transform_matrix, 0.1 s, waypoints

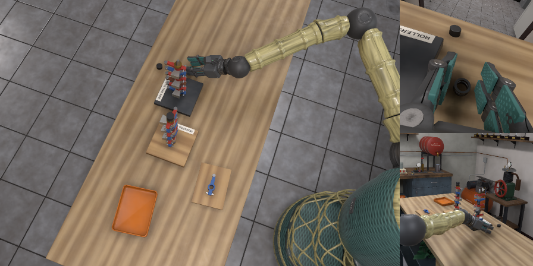R 965 -349 31, 87 -1 -50, -1 -100 0, 39. Camera 689 436 1364, 9 -36 -93, -94 -35 4
matrix: 0.499 -0.009 0.867 0.965 -0.002 -1.000 -0.009 -0.349 0.867 0.003 -0.499 0.031; gripper: 0.039

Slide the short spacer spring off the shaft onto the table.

matrix: 0.503 -0.019 0.864 0.965 -0.004 -1.000 -0.019 -0.348 0.864 0.006 -0.503 0.032; gripper: 0.044
